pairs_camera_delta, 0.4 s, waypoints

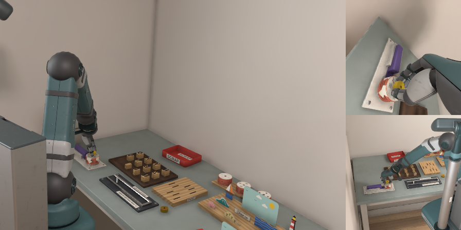R -334 151 1717, 18 90 40, -30 -33 89, 17, tips 19 31 124, 22 64 125, 3 63 125. Camera 1589, 8 -94 -33

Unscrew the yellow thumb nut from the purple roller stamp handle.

position x=-1 y=+2 z=+1 rotation rx=+1.8 ry=-4.2 rz=-6.1 grip=-14 thumb thumb_x=-8 thumb_y=+25 thumb_z=-10 index index_x=-2 index_y=-18 index_z=-7 middle middle_x=+1 middle_y=-11 middle_z=-5
